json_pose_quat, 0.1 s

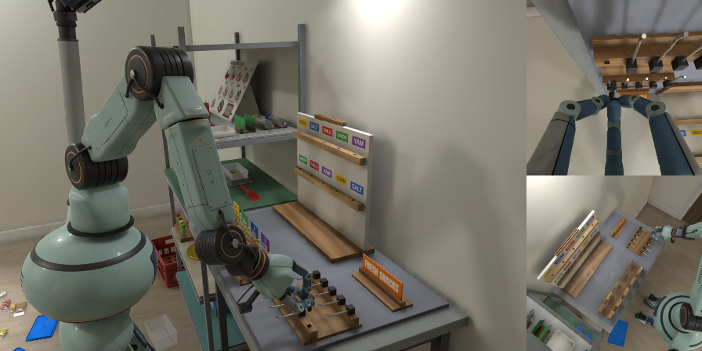R 374 -418 117, 74 2 -67, 35 84 42, 11, tips 0 -16 146, 13 9 147, 8 -5 130. Base. Camera 20 -1072 636, 35 88 -31, 92 -38 -4
{"arm": {"position": [0.374, -0.418, 0.117], "rotation": [0.388, 0.256, 0.876, 0.125], "gripper": 0.011, "thumb": [0.000, -0.016, 0.146], "index": [0.013, 0.009, 0.147], "middle": [0.008, -0.005, 0.130]}, "base": [0.000, 0.000, 0.000]}

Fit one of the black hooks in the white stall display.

{"arm": {"position": [0.386, -0.389, 0.147], "rotation": [0.388, 0.255, 0.877, 0.126], "gripper": 0.000, "thumb": [0.000, -0.010, 0.144], "index": [0.007, 0.000, 0.143]}}
